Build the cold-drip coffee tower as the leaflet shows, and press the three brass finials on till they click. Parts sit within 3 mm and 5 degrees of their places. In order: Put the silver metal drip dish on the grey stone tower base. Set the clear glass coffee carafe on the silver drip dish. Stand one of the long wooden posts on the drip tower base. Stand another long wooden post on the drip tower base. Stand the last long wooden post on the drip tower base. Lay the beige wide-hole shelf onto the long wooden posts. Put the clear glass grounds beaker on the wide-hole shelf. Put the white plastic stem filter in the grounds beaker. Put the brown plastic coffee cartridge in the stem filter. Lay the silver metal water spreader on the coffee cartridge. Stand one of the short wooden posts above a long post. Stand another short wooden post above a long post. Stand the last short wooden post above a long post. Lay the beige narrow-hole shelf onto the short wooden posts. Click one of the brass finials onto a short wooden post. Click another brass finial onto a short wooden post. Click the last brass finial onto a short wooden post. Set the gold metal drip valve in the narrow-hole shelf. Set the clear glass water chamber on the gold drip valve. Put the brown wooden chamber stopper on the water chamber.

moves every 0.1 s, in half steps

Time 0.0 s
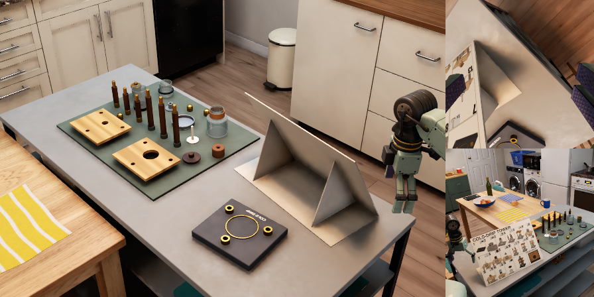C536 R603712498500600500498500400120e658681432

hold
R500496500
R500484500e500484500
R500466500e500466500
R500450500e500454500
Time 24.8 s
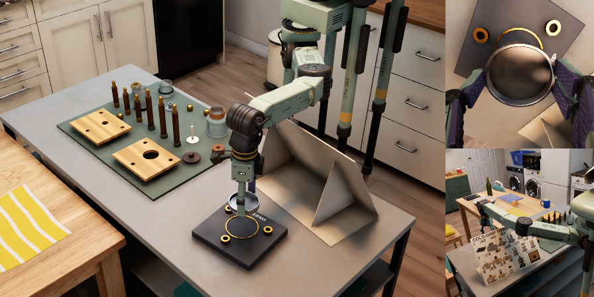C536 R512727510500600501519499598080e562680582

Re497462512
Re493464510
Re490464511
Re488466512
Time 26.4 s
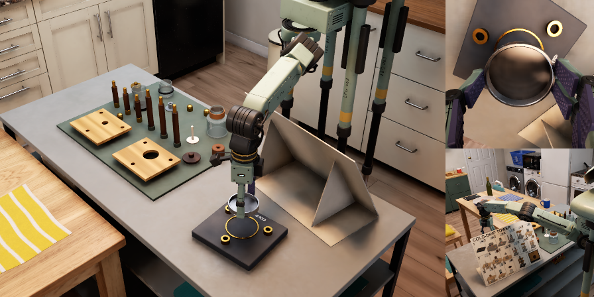C536 R511729510500600500519500598080e553662589

R497556501497500501500e522522486
R498552499e522526486
R498534499
R498516499
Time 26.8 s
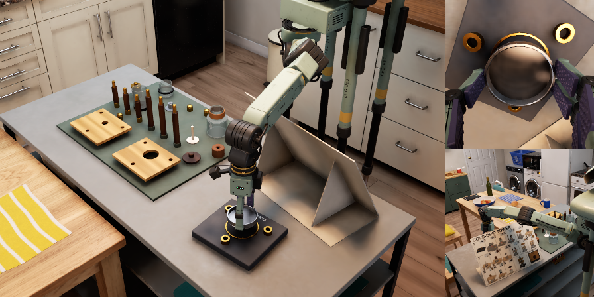C536 R511739509500600499519501598080e557666587

hold
R500500500
hold
hold
hold
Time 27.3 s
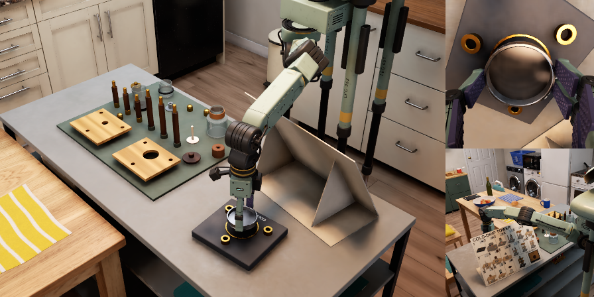C536 R511739509500600499519501598080e557667587

Re488490505
hold
Re487488505
hold
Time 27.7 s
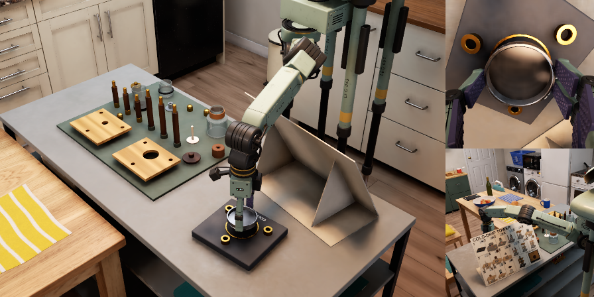C536 R511739509500600499519501598080e555665588

hold
hold
R502508501
R502516501
R500520500e510514494
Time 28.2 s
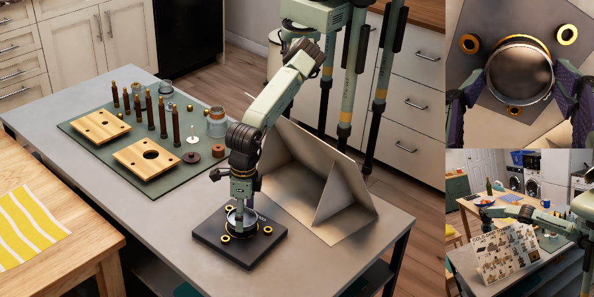C536 R511741510500600499519501598080e555665588

R500518500e511516492
R500516500e510514494
R500514500e509512495
R500516500e507512495
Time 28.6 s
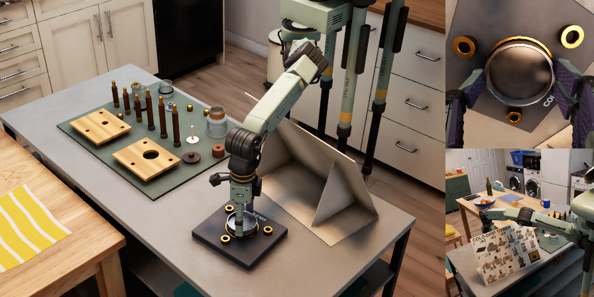C536 R511745510500600499519501598080e557668586

R500514500e507512495
hold
hold
hold
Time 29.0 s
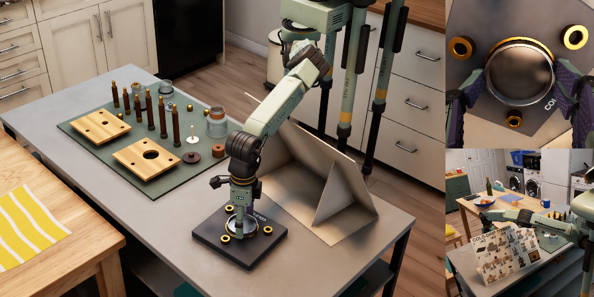C536 R511746510500600499519501598080e558670586

R500502500500500500511
hold
hold
hold
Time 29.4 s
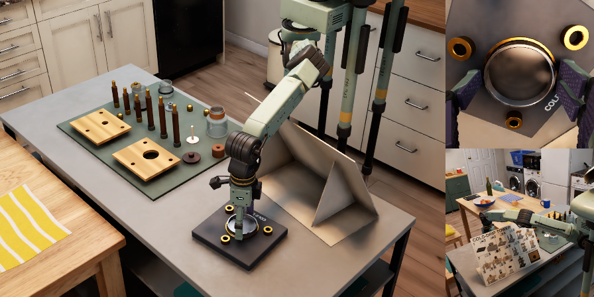C536 R511747510500600500519500598091e558670586

hold
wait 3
R498484504
R497470512500500500477e516490503
R488460534e532478507
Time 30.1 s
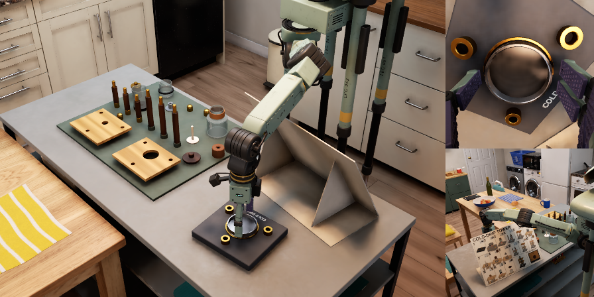C536 R510744510500600499519501598091e559668586

R481464557e545474509
R469470578e549470513
R462476595e553482510
R458480600e548494506
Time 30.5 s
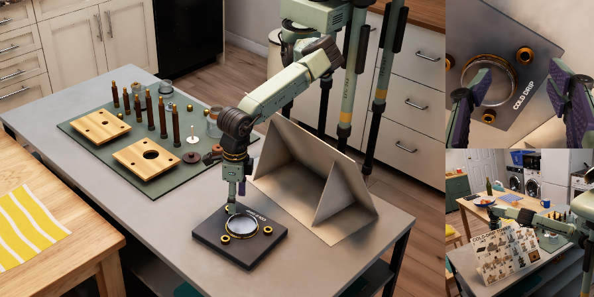C536 R505737525500600499519501598068e569663588

R457482601e542508501
R457482601e533518496
R457482606e529532492
R460482605e518540486
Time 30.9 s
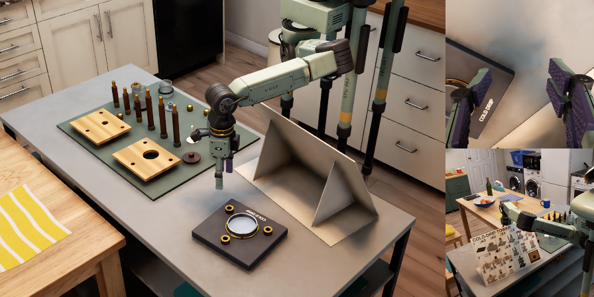C536 R496733547500600498519502598068e577666588

R461482603e507530490
R463482607e498512495
R465482608e494514495
R472482607e491508496
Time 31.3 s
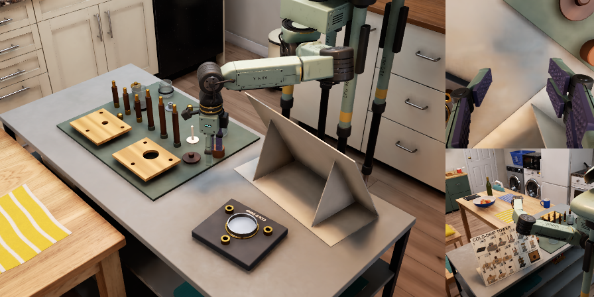C536 R489729568500600498519502598068e578669587

R476482608
R481480611
R485480613e485496499
R493482610e486512493
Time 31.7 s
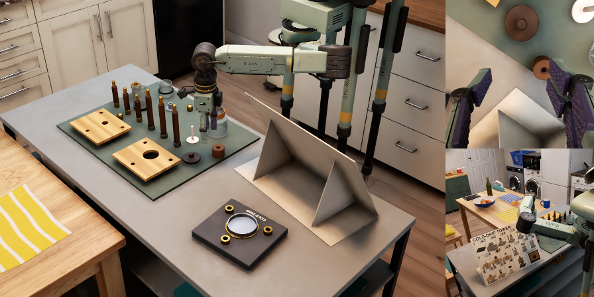C536 R485725591500600498519502598068e576668587

R500484609
R511486610
R517488611e491484505
R524492605e487514494
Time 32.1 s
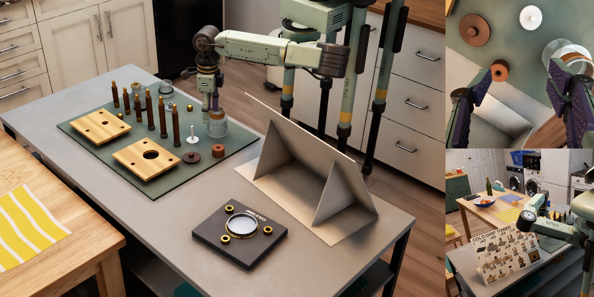C536 R487722613500600498519502598068e573666587

R526496597e487518491
R524498574
R520498550
R510500525
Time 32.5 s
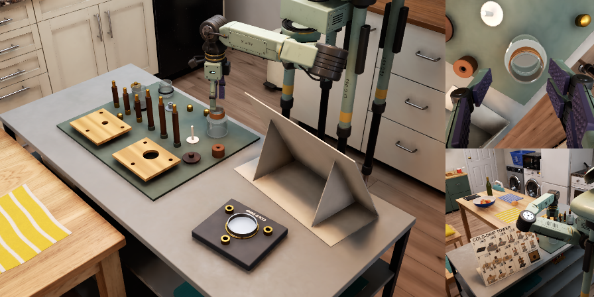C536 R492721629500600498519502598068e572667587

R503500508
R500500500503500499500
hold
R500502500
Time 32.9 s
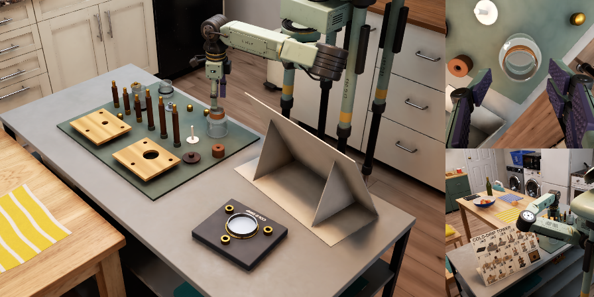C536 R493721630500600500519500598068e572667587

R499514502
R499528502
R500544500
R501550498
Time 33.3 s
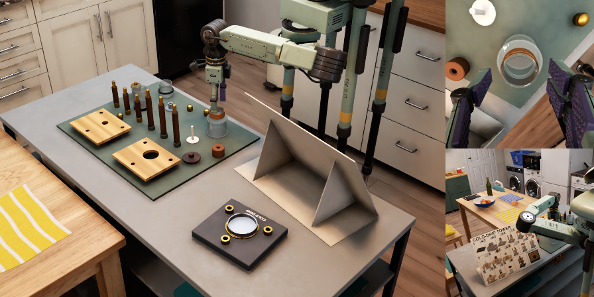C536 R492726630500600500519500598068e571669586

R500544500
R500526500500500500494
R500512500
R500506500500500500475
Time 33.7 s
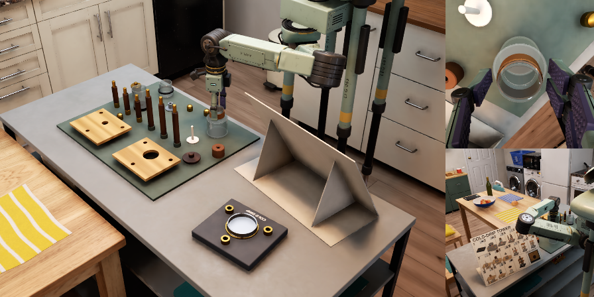C536 R492733630500600500519500598065e571672585

R500504500
R500504500
hold
hold
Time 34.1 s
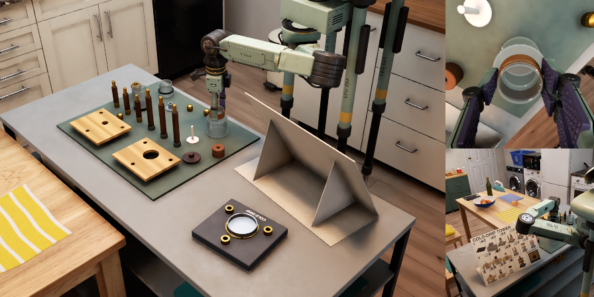C536 R492733630500600500519500598051e571672585

R501486494500500500490
R499468484
R496446458
R494436435500498500500
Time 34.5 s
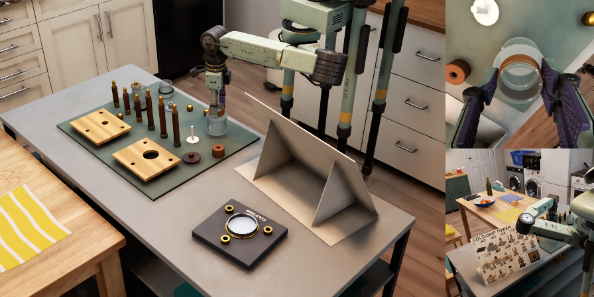C536 R492727626500600500519500598051e573670586

R491440413500496500500
R488456401500496500500
R485476390500496500500
R486496388498494499500
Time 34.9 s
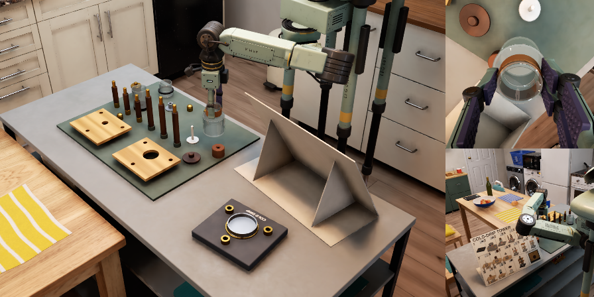C536 R490718606500600501517499599051e577670586

R486504384
R486506384497496501500
R486506387497496501500
R488504383497494501500
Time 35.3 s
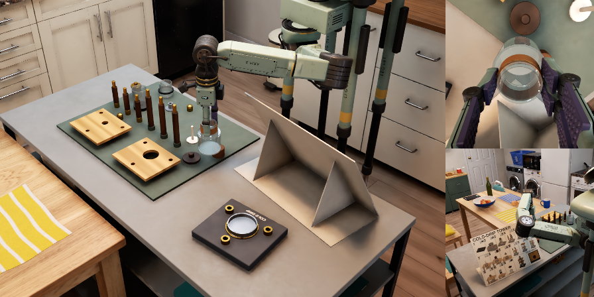C536 R487719583500600501513499599051e575673585

R492504385
R494506384497496501500
R497506387497496501500
R499506397498496499500
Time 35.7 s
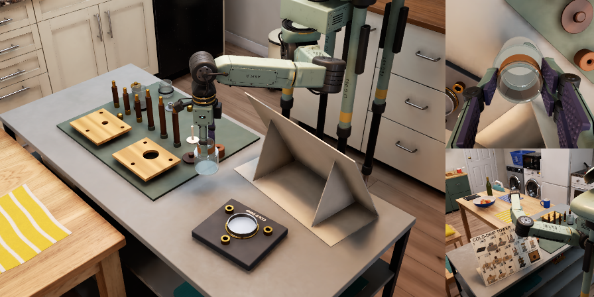C536 R486720559500600501510499599051e571676584

R501504420498496499500
R502502445
R502500472
R500500491497500501500
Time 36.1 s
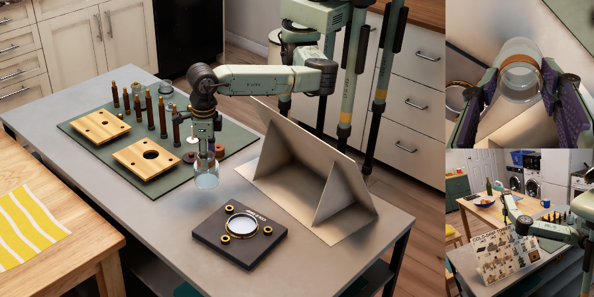C536 R486720547501600501509499600051e566677583

hold
hold
B501500501
B506499510
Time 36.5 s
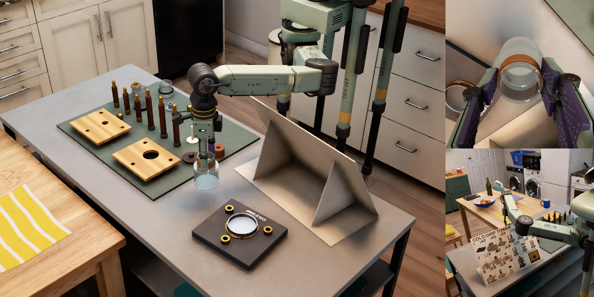C536 R486720546500600500508500600051e567677583

B517498527
B529496545
B537495557
B538495560
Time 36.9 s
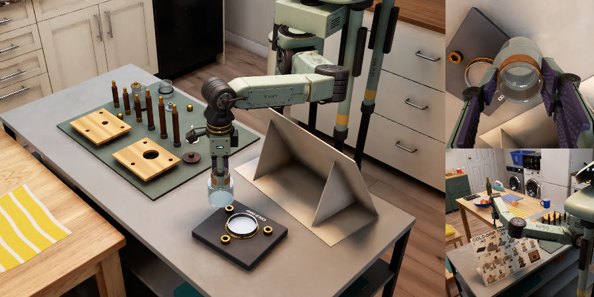C536 R499721525500600500495500600051e573677574

B535496555
B526497542
B515498524
hold
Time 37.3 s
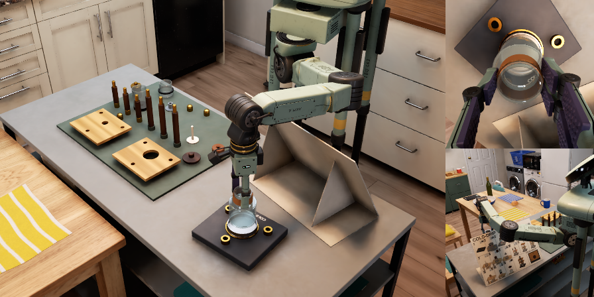C536 R511721509500600500485500599051e581677564

hold
hold
R500500500
hold
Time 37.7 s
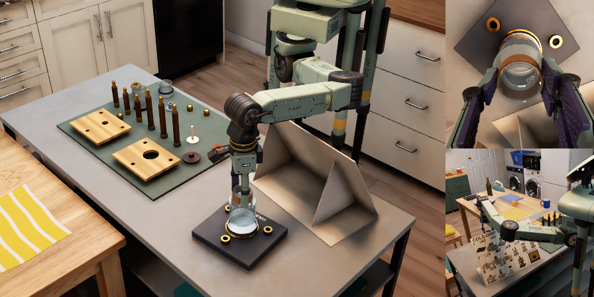C536 R511720510500600500485500599051e580677564

hold
R500506500
R501516498
R501520498
R500518500
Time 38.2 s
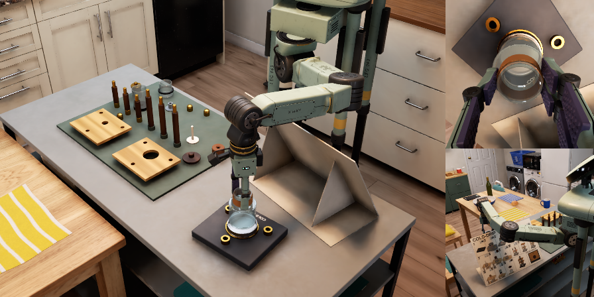C536 R511723509500600500485500599051e581678564

R502516501
R502516501
R500516500
R498514499
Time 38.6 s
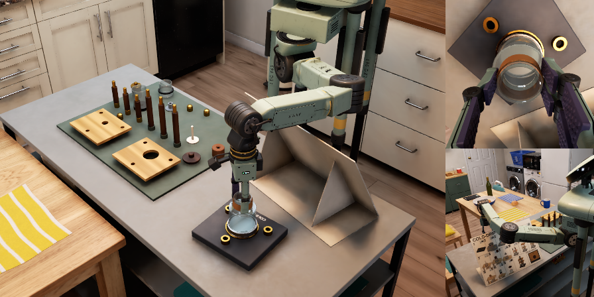C536 R511727509500600500485500599051e582680564

hold
R500502500
hold
hold
R500498500500500500513
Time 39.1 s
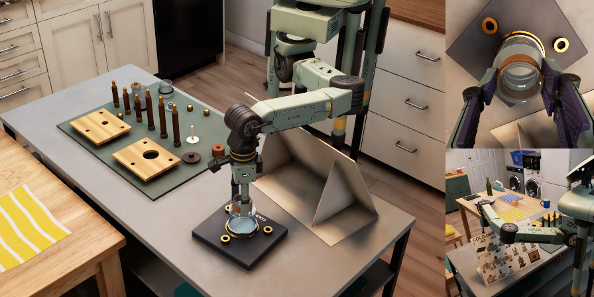C536 R511728509500600500485500599051e582680564

hold
hold
R500500500
hold
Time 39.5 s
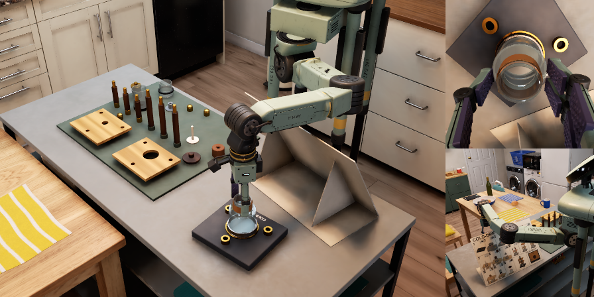C536 R511728509500600500485500599064e582680564

hold
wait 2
R500482500
R499462502500500500474
R496440509
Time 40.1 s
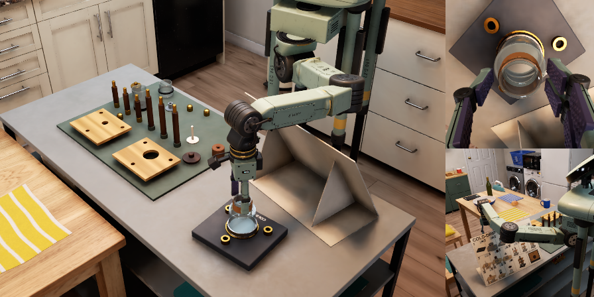C536 R511724509500600500485500599063e581678564

R489434523
R474442549
R460458578
R452470594
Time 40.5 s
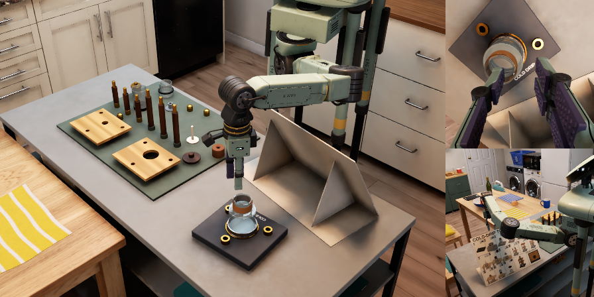C536 R506713519500600499485501599038e581672565

R448472602
R448474602
R445474604
R444474606
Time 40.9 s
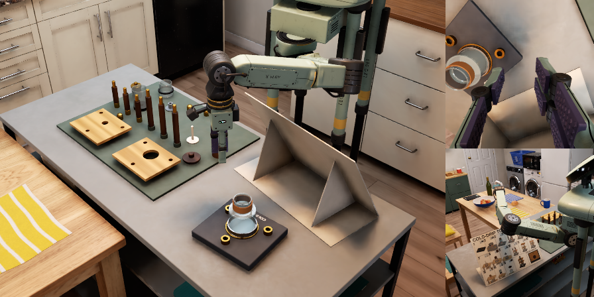C536 R495707540501600499485501599038e579667567

R443474608
R447476603
R445476602
R445474604
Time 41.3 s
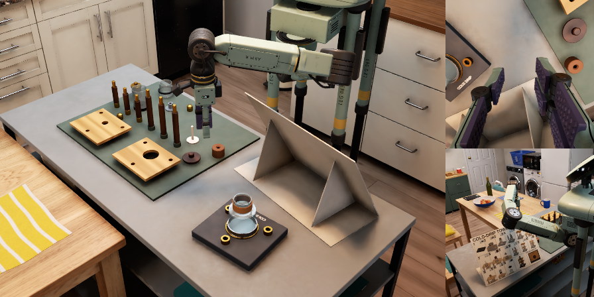C536 R484702561501600499485501599038e572661568

R445474604e446476505
R446474605e436496495
R447474603e431498495
R445474604
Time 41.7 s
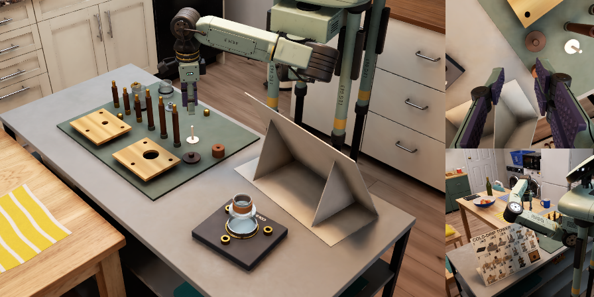C536 R473697583500600499485501599038e559658568

R445476602e424486510
R448482602e419500507
R452492594e423500511
R461500575e442494514
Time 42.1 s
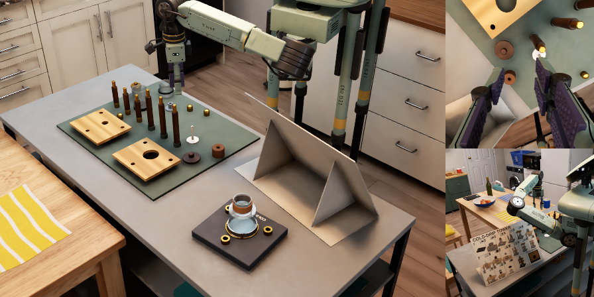C536 R463693604501600499485501599038e543656571

R473506551e457506506
R486506524e477512498
hold
R500500500
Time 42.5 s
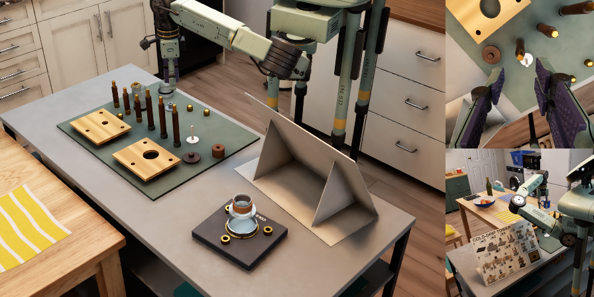C536 R459694611501600500485500599038e537656572

hold
hold
hold
Re509490504
Re519468516
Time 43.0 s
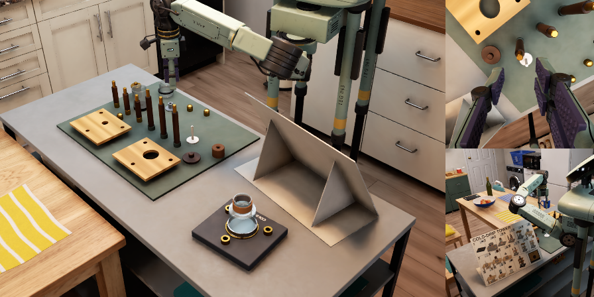C536 R459694611500600500485500599038e537656572

Re524452523
Re523456522
hold
hold
